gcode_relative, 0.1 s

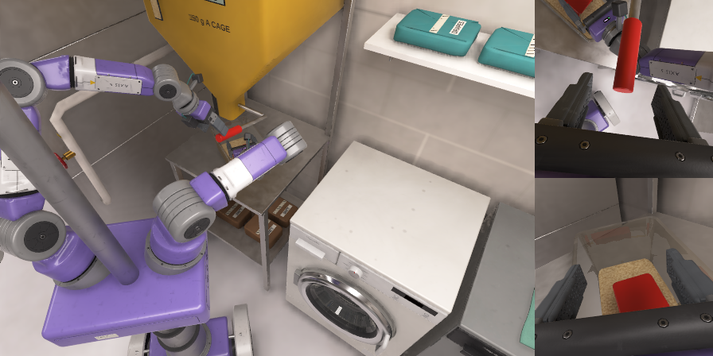R 566 -336 132, 96 12 -24, 14 -99 5, 94. L 353 -254 392, 18 -43 -89, -64 -74 22, 70. Camera -436 -311 1037, 65 -9 -75, -16 -99 -2

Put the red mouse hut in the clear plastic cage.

T1 G91 G1 X-22.1 Y-5.5 Z6.7 A1.0 B0.0 C-0.3 S93.6
